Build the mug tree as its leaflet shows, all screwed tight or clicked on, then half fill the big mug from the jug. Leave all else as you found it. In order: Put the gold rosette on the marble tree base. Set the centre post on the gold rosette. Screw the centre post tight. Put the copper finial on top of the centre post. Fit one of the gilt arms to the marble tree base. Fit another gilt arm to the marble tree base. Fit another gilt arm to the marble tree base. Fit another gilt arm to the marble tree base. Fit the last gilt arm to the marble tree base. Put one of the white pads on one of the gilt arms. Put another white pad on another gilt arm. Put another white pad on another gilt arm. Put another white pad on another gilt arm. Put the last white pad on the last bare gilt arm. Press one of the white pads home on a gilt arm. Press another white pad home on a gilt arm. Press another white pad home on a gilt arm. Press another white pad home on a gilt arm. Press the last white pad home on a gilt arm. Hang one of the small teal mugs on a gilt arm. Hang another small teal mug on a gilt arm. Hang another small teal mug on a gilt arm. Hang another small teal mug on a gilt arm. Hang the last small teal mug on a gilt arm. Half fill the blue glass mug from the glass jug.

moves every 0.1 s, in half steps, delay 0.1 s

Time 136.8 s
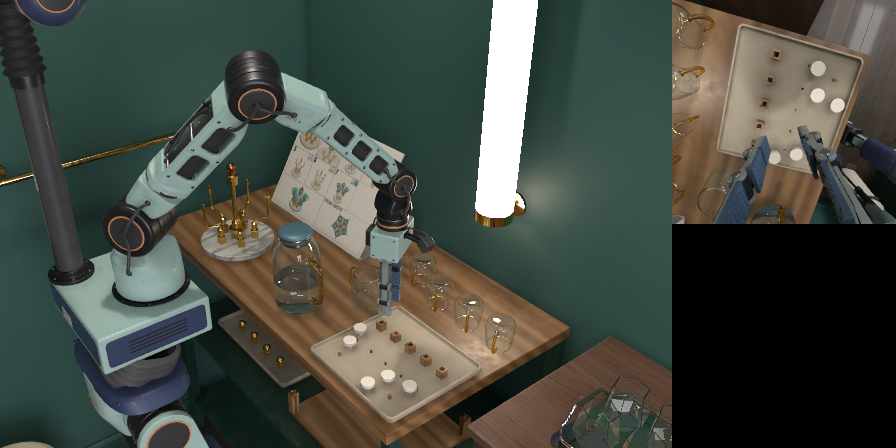C530 R528729569500600500460500408042e467601542

R536540395498514499500
R529550414498512499500
R523556432498510499500
R514552458
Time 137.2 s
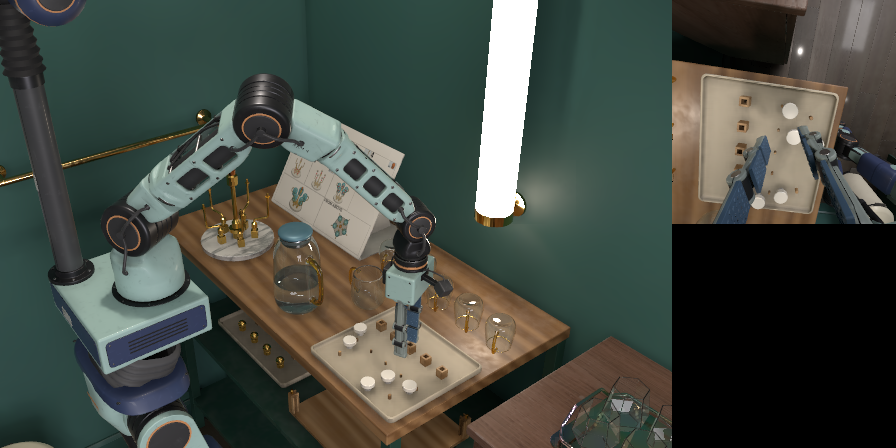C530 R535740546500600500450500413042e473610531

R507544480500502500500
R502530494e513518492
R500518500e506510495
R499508502e503504500
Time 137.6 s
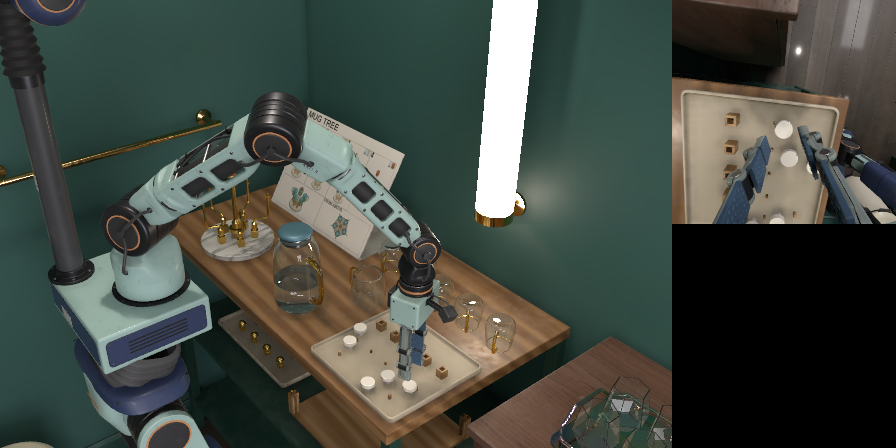C530 R536747543499600500449500414042e476614529

hold
hold
hold
R500508500
R500518500
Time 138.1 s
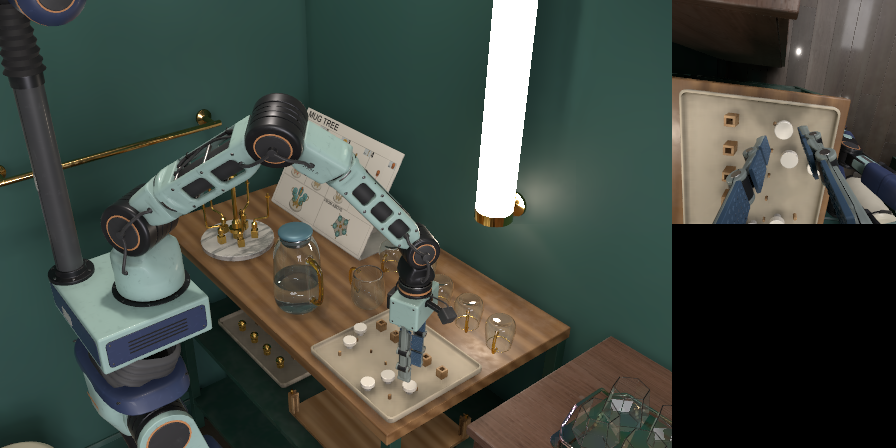C530 R536748544500600500449500414042e477615529

R500532500
R500540500
R500540500
R501530498
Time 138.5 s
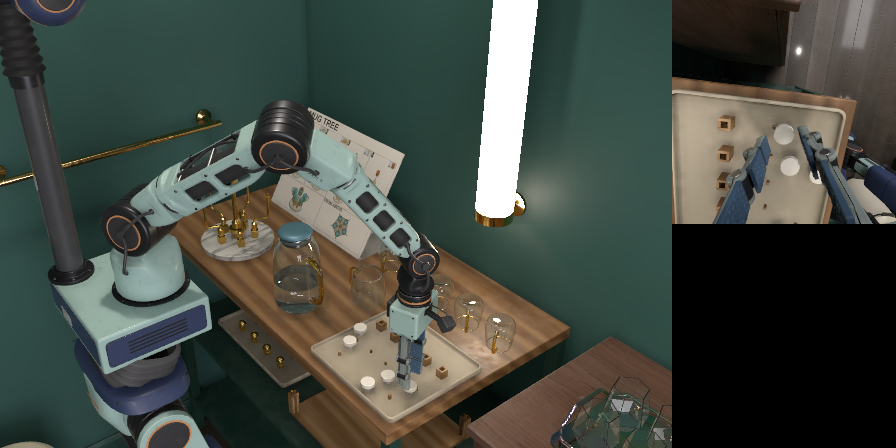C530 R536755544499600500449500414042e481620530

R500520500
R500512500
hold
hold
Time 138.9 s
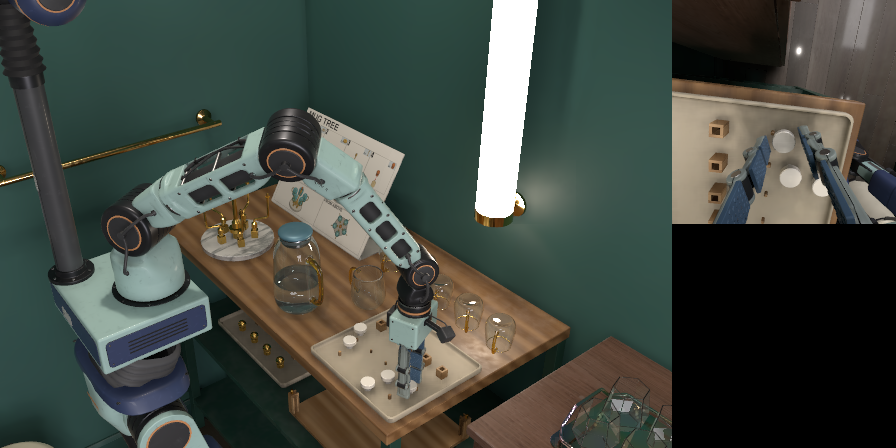C530 R536759544500600500449500414042e482622530

R500500500498500499478
hold
hold
hold
